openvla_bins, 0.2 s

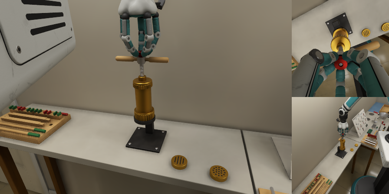R -16 -133 540, 4 91 42, -10 42 -90, 23, tips 0 -19 148, 19 -7 148, 12 16 147, -11 15 147, -17 -5 147. Base. Camera 433, -5 -90 -42

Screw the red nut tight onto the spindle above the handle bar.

128 128 128 126 88 109 37 128 127 128 130 128 128 129 129 128 127 129 128 127 128 128 128 128 128
